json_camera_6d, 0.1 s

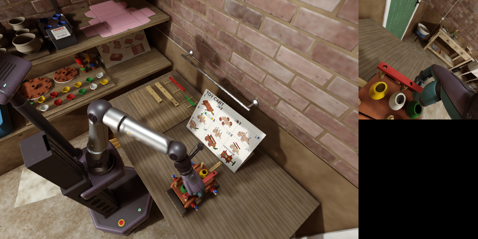R 78 307 844, 3 58 81, 59 64 -48, 14, tips 15 30 124, 24 59 126, 6 59 125, -10 43 55, -22 42 51. Base. Camera 1865, -1 -59 -81
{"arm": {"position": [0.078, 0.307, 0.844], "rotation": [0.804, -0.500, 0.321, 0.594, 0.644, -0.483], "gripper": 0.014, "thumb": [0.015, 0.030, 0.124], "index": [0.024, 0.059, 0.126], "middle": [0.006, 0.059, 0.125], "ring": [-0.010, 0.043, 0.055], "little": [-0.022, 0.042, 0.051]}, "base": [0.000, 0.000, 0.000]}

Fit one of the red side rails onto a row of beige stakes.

{"arm": {"position": [0.078, 0.309, 0.846], "rotation": [0.810, -0.476, 0.341, 0.586, 0.647, -0.488], "gripper": 0.000, "thumb": [0.016, 0.041, 0.121], "index": [0.023, 0.053, 0.124], "middle": [0.006, 0.054, 0.123], "ring": [-0.010, 0.044, 0.055], "little": [-0.021, 0.041, 0.051]}, "base": [0.000, 0.000, 0.000]}
